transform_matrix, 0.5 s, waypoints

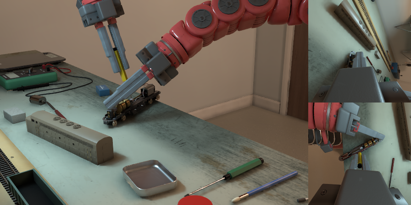R 590 -253 951, -15 28 -95, 97 -12 -19, 10. L 653 -186 899, 79 -22 -57, 43 -45 78, 0. Camera 991 447 1140, -54 -78 -32, -82 58 -3
right matrix: 0.164 0.975 -0.152 0.590 0.953 -0.116 0.281 -0.253 0.256 -0.191 -0.947 0.951; gripper: 0.010
left matrix: 0.431 0.435 0.791 0.653 0.865 -0.449 -0.225 -0.186 0.257 0.781 -0.569 0.899; gripper: 0.000

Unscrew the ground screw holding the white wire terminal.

right matrix: -0.273 0.950 -0.154 0.591 0.911 0.306 0.274 -0.251 0.308 -0.065 -0.949 0.950; gripper: 0.001
left matrix: 0.431 0.438 0.789 0.653 0.865 -0.449 -0.223 -0.186 0.257 0.779 -0.573 0.898
